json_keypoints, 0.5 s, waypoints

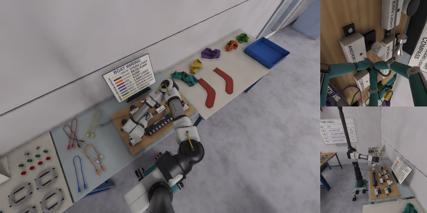R 467 -215 80, 53 -54 -66, 47 -45 75, 8, tips 0 -15 199, 7 4 201, -7 4 201. Base. Camera 32 -44 1103, 38 -27 -89, -59 -81 0
{"arm": {"points": [403.5, -150.0, 159.1, 460.2, -208.1, 69.6, 473.7, -221.1, 91.1], "thumb": [0.0, -15.4, 199.0], "index": [7.3, 3.8, 201.3], "middle": [-7.3, 4.0, 201.3]}, "base": [0.0, 0.0, 0.000]}

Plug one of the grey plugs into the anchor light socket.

{"arm": {"points": [405.1, -152.7, 145.7, 464.0, -212.3, 59.2, 473.4, -221.5, 74.2], "thumb": [0.0, -15.5, 199.1], "index": [-2.6, 2.6, 198.1], "middle": [2.7, 2.6, 198.0]}}
